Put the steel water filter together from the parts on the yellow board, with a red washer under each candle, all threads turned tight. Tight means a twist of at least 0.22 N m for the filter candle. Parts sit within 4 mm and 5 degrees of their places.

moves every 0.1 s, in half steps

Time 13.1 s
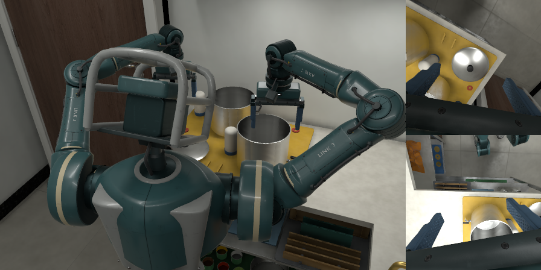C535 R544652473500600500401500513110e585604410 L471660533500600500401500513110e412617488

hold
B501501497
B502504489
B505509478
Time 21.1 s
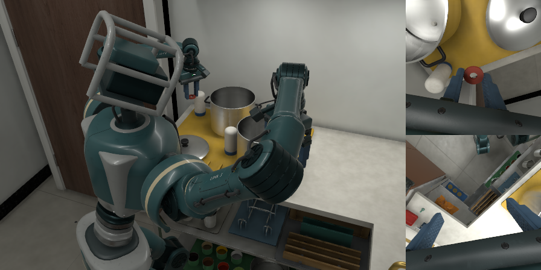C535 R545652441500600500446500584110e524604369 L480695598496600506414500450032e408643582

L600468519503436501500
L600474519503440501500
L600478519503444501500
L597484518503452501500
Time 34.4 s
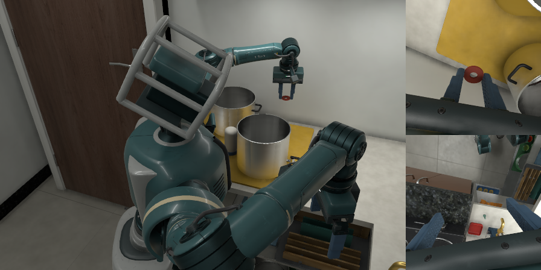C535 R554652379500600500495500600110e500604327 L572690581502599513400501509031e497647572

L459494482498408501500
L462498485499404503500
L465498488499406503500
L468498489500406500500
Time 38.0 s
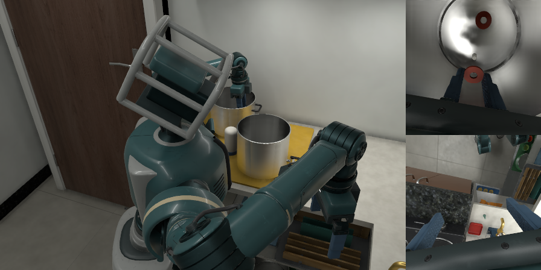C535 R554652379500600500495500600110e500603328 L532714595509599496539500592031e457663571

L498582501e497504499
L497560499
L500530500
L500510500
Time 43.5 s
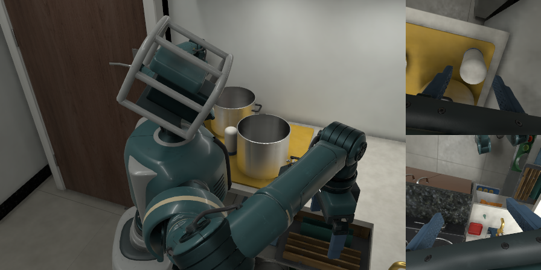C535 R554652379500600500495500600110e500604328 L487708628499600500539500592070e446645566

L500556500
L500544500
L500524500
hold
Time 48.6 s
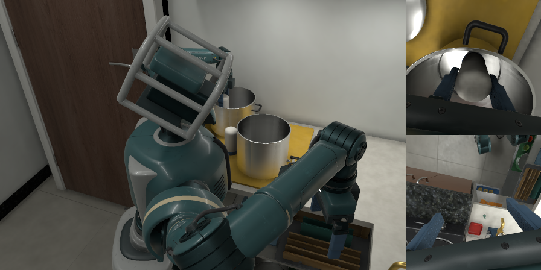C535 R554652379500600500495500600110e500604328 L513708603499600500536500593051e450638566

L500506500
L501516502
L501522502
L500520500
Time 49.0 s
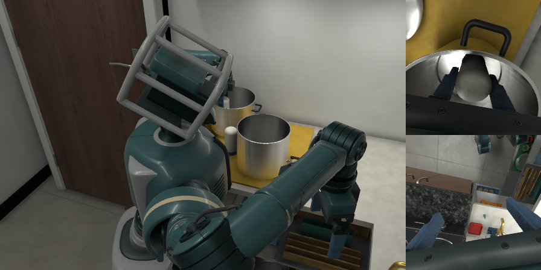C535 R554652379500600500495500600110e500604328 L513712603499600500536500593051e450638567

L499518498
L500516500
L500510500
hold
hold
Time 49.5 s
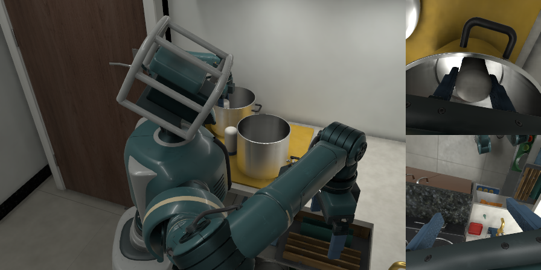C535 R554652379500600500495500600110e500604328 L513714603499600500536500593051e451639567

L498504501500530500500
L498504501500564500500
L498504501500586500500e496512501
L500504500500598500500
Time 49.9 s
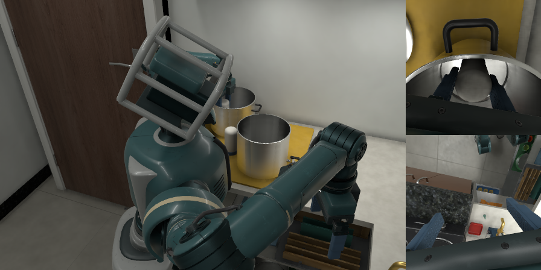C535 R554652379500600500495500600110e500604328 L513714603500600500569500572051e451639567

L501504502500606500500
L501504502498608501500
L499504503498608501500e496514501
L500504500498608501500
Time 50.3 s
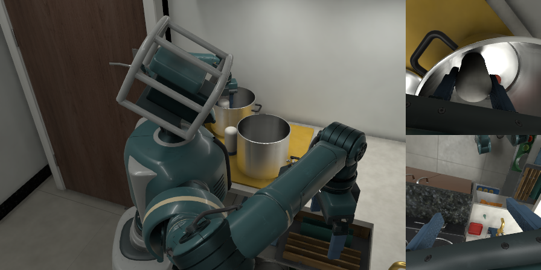C535 R554652379500600500495500600110e500604328 L513714603500600500600500503051e450641567

L500504500499608503500
L500504500499606503500
L500504500499606503500e501508502
L500504500499606503500
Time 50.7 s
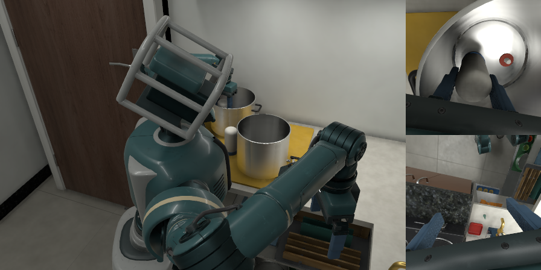C535 R554652379500600500495500600110e500604328 L513714603500600500573500432051e449642567

L500504500501608502500
L500504500501606502500e501508502
L502504499501606502500
L502504499501608502500
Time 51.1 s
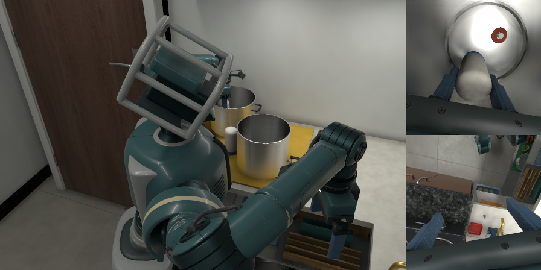C535 R554652379500600500495500600110e500604328 L513714603500600500503500400051e449644567

L502504499501608502500e501508502
L502502499501608502500
L502502499501606502500
L502502499501606502500e501508502
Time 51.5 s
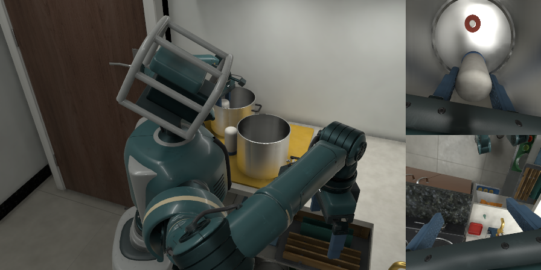C535 R554652379500600500495500600110e500604328 L513714603500600500439500421051e449645567

L501502497501606502500
L501502497501606502500
L501502497501608502500
L501502497501604502500e501510502
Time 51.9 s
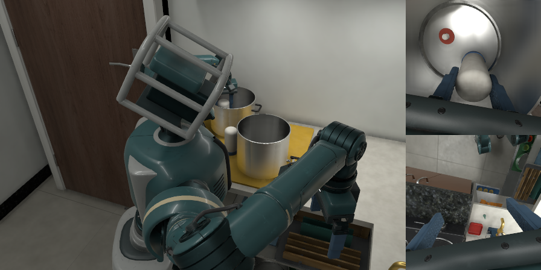C535 R554652379500600500495500600110e500604328 L513714603500600500400500498051e449645567

L499502498501584502500
L499502498501560502500
L499502498501532502500
L500502500501512502500
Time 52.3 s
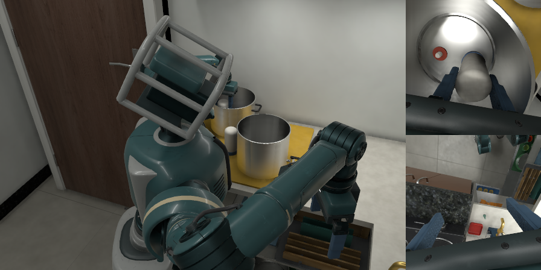C535 R554652379500600500495500600110e500604328 L513714603500600500409500542051e448646567

hold
hold
L500502500501498502510
hold
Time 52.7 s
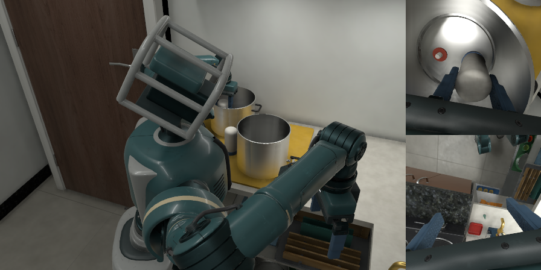C535 R554652379500600500495500600110e500604328 L513714603500600500410500544051e448646567

hold
hold
L500500500500496500500
L500500500500470500500
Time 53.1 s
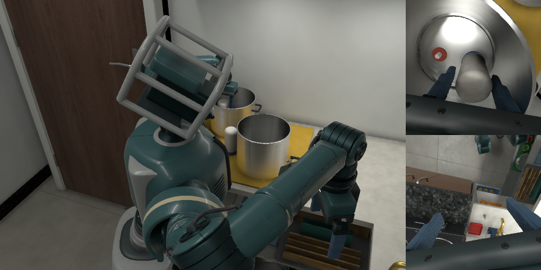C535 R554652379500600500495500600110e500604328 L513715603499600501410499543061e449646567

L500500500500440500500
L500500500500416500500
L500500500500402500500e500500500
L500500500502394499500
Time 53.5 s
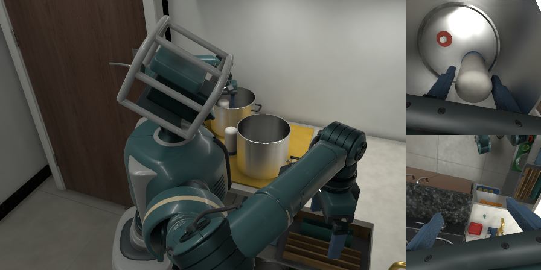C535 R554652379500600500495500600110e500604328 L513715603499600500401499486061e449646567

L500500500502394499500
L500500500500394500500e500500500
L500500500499394498500
L500500500501394497500
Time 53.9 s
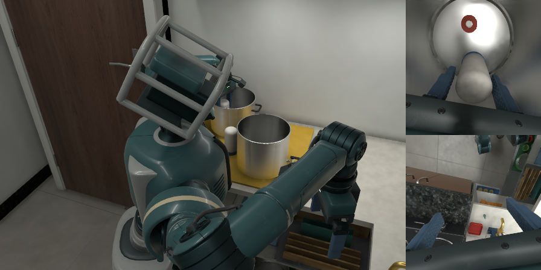C535 R554652379500600500495500600110e500603328 L513715603499600500440500420061e449645567

L500500500502396499500
L500500500500396500500e503498501
L500500500500394500500
L500500500500394500500
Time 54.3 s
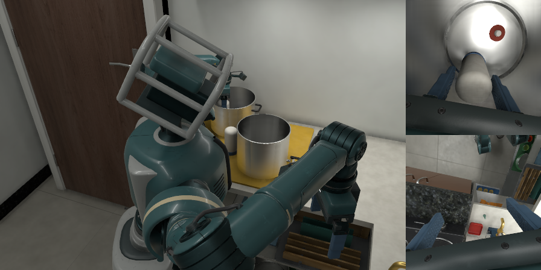C535 R554652379500600500495500600110e500603327 L513715603500600500513500401061e449644567

L500500500500392500500
L500500500502394499500e500500500
L500500500502394499500
L500500500500396500500
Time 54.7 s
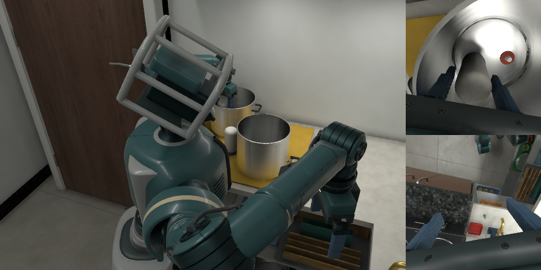C535 R554652379500600500495500600110e500603327 L513715603500600501580501440061e449643567

L500500500500396500500
L500500500500396500500e502496499
L500500500500394500500
L500500500500394500500
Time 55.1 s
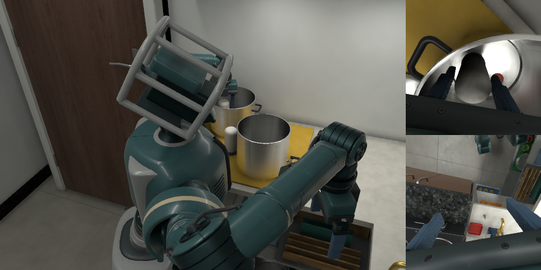C535 R554652379500600500495500600110e500604328 L513715603499600500599501514061e450641567

L500500500502394499500e502492499
L500500500502394499500
L500500500500398500500
L500500500500416500500e503498501
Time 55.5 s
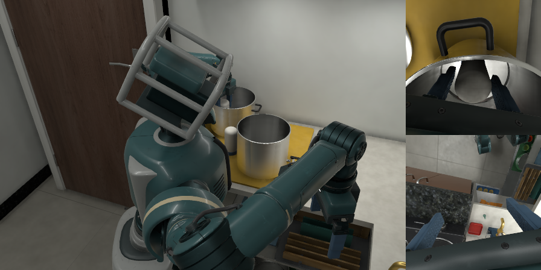C535 R554652379500600500495500600110e500604328 L513715603499600500561500579061e451639567

L500500500500438500500
L500500500500468500500
hold
hold
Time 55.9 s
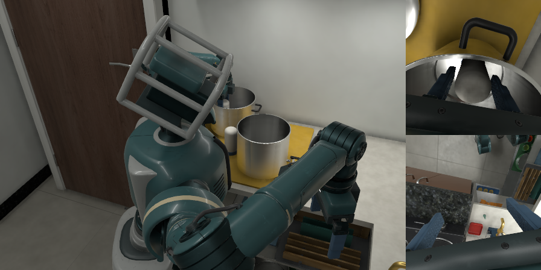C535 R554652379500600500495500600110e500603328 L513715603499600500536500593061e451639567

L500500500500500500478
hold
hold
hold
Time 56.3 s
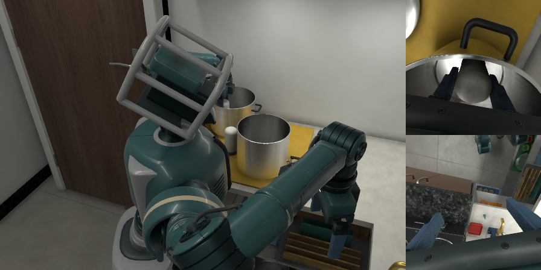C535 R554652379500600500495500600110e500603328 L513715603499600500536500593051e451639567

L500500500500504500500
L500502500500516500500
L500502500500534500500
L500504500500566500500
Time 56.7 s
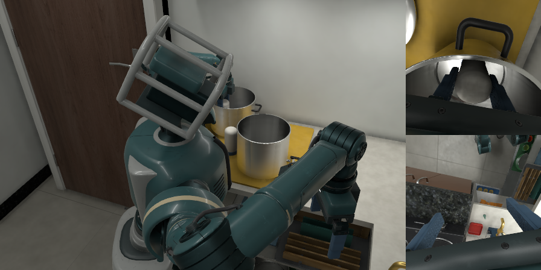C535 R554652379500600500495500600110e500603328 L513715603499600500547500588050e451639567

L500504500500594500500e496508500
L500504500498606501500
L500502500498610501500
L500502500498610501500e496512501
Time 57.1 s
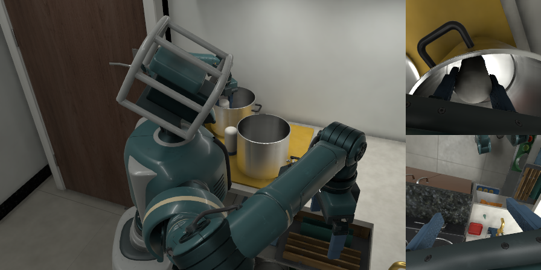C535 R554652379500600500495500600110e500604328 L513715603500600501591500543050e450640567

L500502500498608501500
L500502500498608501500
L500502500499608503500e501508502
L500502500499608503500
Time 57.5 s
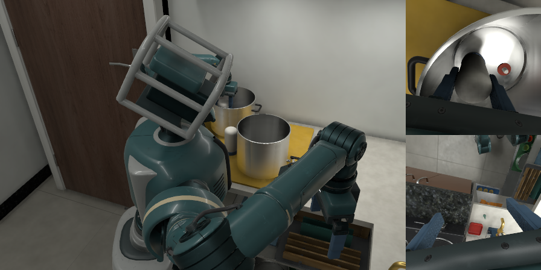C535 R554652379500600500495500600110e500603327 L513715603500600501589500455050e450642567

L500502500499610503500
L500502500499610503500e501508502
L500502500499610503500
L500502500501608502500
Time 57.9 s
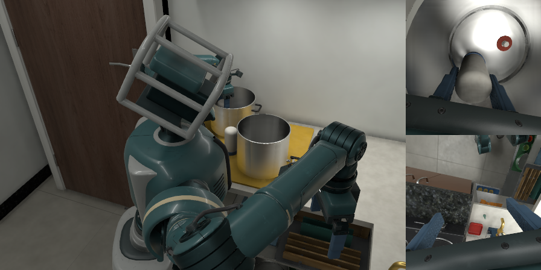C535 R554652379500600500495500600110e500603327 L513715603500600500529500404050e449643567

L500502500501608502500e501510502
L500502500501610502500
L500502500501610502500
L500502500501610502500
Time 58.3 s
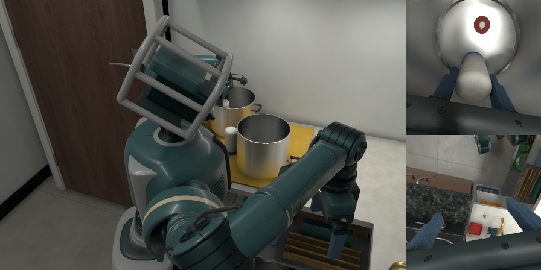C535 R554652379500600500495500600110e500604328 L513715603500600500459500409050e449645567

L500500500501608502500e498510501
L500500500501610502500
L500500500501610502500
L500500500501608502500
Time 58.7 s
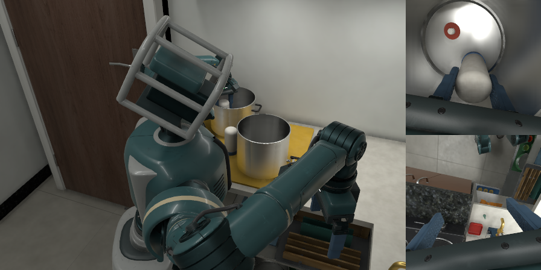C535 R554652379500600500495500600110e500604328 L513715603500600500403500476050e449646567

L500500500501606502500e501508502
L500500500501588502500
L500500500501564502500
L500500500501532502500
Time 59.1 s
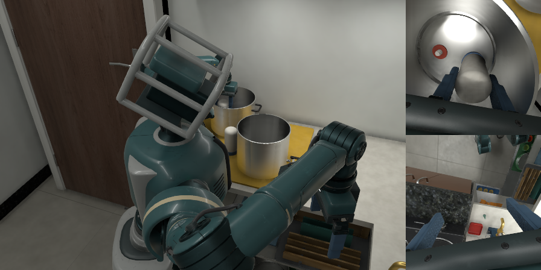C535 R554652379500600500495500600110e500603328 L513715603500600500408500539050e448647567

L500500500501512502500
hold
hold
L500500500501500502510
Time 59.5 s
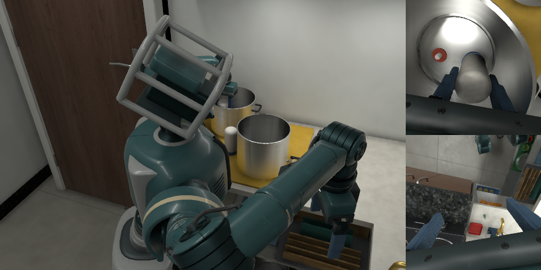C535 R554652379500600500495500600110e500603327 L513715603500600500410500544050e448647567

hold
hold
hold
L500500500500494500500
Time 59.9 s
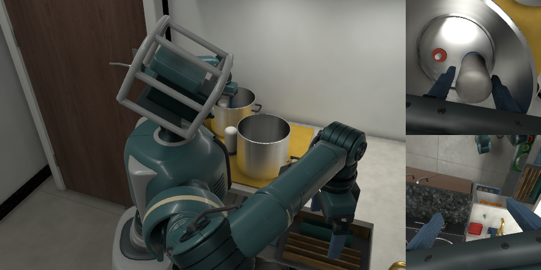C535 R554652379500600500495500600110e500603327 L513715603500600500410499544060e449647567

L500500500500468500500
L500500500500440500500
L500500500500416500500
L500500500500402500500e500502500
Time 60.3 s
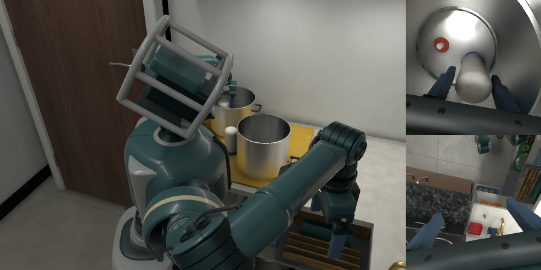C535 R554652379500600500495500600110e500603327 L513715603499600500400499505060e449645567

L500500500500396500500
L500500500502394499500
L500500500502394499500
L500500500502392499500e500498500
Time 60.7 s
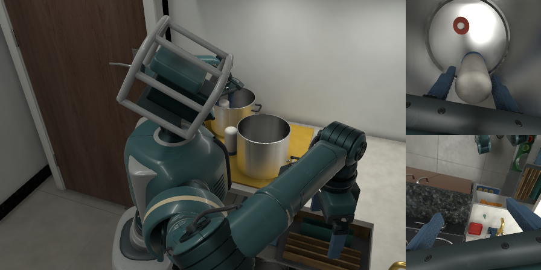C535 R554652379500600500495500600110e500604328 L513715603499600501419500442060e449644567

L500500500500394500500
L500500500499394498500
L500500500500396500500e499494498
L498500501500394500500
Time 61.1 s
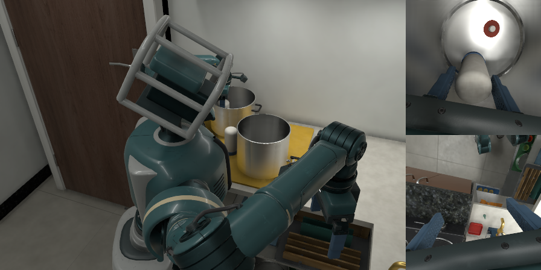C535 R554652379500600500495500600110e500603328 L513715603499600500494500400060e449644567

L500500500502396499500e500500500
L500500500502394499500
L502500499500394500500
L500500500500394500500
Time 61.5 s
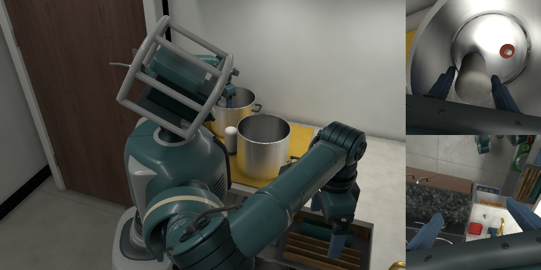C535 R554652379500600500495500600110e500604328 L513715603499600500567501425060e450643567

L500500500502394499500e499494498
L500500500502394499500
L500500500500396500500
L500500500500394500500e503498501
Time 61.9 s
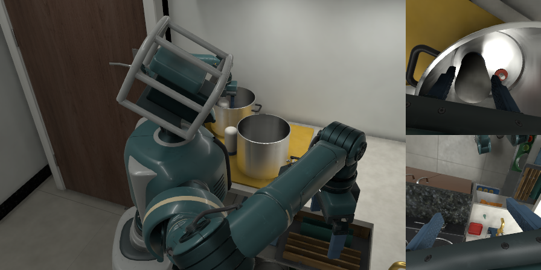C535 R554652379500600500495500600110e500604328 L513715603499600500600501494060e450641567

L500500500500394500500
L500500500500394500500
L500500500500394500500
L500500500502398499500e499494498
